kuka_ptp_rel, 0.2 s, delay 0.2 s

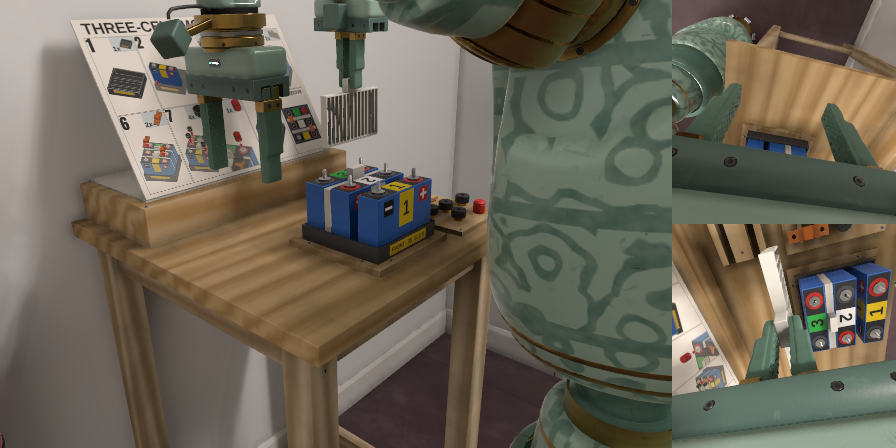R joints 117 21 -101 94 -104 103 -52, 474 -65 232, 1 0 -100, -100 0 -1, 11. L joints 130 61 -121 133 130 -95 5, 355 255 183, -1 0 -100, 100 0 -1, 80. Torso joints 338. Base. Camera -107 615 336, 63 -69 -36, -74 -67 -2

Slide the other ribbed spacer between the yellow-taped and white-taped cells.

R: PTP_REL {A1 -0.28, A2 -2.37, A3 2.37, A4 5.40, A5 0.11, A6 -0.34, A7 8.51}
R: GRIP(0.4)
